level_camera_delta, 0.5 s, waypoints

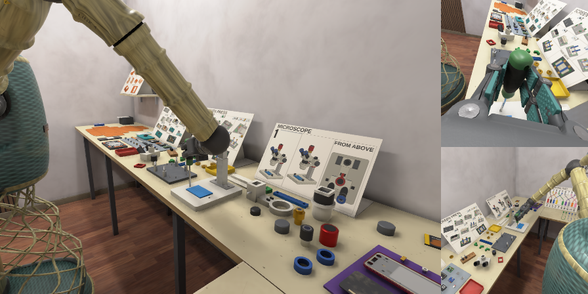R -108 229 826, -41 37 83, 90 2 44, 32. Base. Camera 393, 0 25 97, 100 -2 0

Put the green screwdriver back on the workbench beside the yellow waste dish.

R491475520504490476486 B500500500
